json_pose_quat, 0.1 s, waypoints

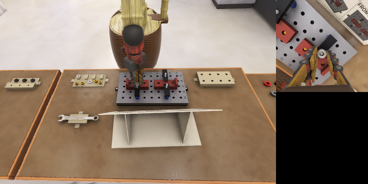R 466 22 117, 0 0 -100, 71 -71 0, 24. Base. Camera 958 61 709, -59 -4 -81, -2 100 -4
{"arm": {"position": [0.466, 0.022, 0.117], "rotation": [0.002, -0.924, -0.383, 0.001], "gripper": 0.024}, "base": [0.000, 0.000, 0.000]}

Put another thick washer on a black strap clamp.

{"arm": {"position": [0.465, 0.022, 0.109], "rotation": [0.000, -0.924, -0.383, -0.002], "gripper": 0.020}, "base": [0.000, -0.001, -0.001]}
